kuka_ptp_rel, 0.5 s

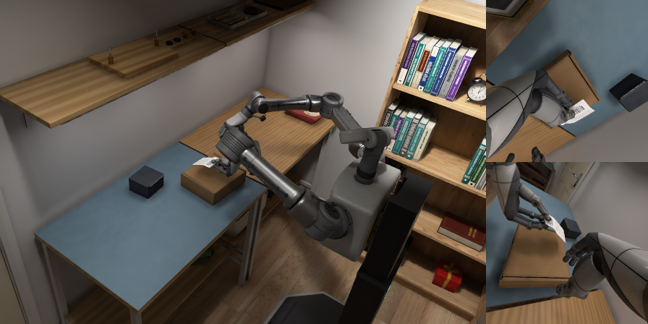R joints 81 60 -74 91 105 -48 -16, 738 -187 963, 3 5 -100, 51 86 6, 49, tips 13 18 134, 25 83 135, 6 84 135, -11 84 131. L joints 113 30 -120 110 53 -53 -58, 706 -11 946, 97 -3 -25, 25 0 97, 0, tips 17 -42 134, 25 -55 136, 7 -55 135, -11 -51 131. Torso joints 647. Base. Camera -189 1282 2161, 40 -69 -60, -82 -56 10

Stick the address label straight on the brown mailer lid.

R: GRIP(49.8)
L: PTP_REL {A1 -0.19, A2 -3.53, A3 1.22, A4 0.03, A5 -0.49, A6 -2.01, A7 1.97}
